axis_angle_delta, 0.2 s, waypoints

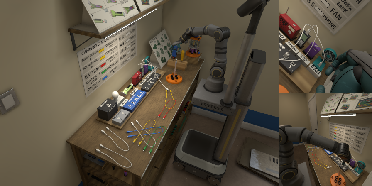R 450 -160 266, -1 7 -100, 100 6 0, 13, tips 14 21 91, 14 58 91, 5 37 62. Base. Camera -5 1389 1002, 37 -71 -60, -89 -46 0

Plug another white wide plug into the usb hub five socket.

position: 0.2 2.1 -1.6; rotation: 0.54 0.10 0.84 9.5; gripper: 1.4; thumb: 0.0 0.0 0.0; index: 0.0 0.0 0.0; middle: 0.0 0.0 0.0
base: 0.0 0.0 0.0
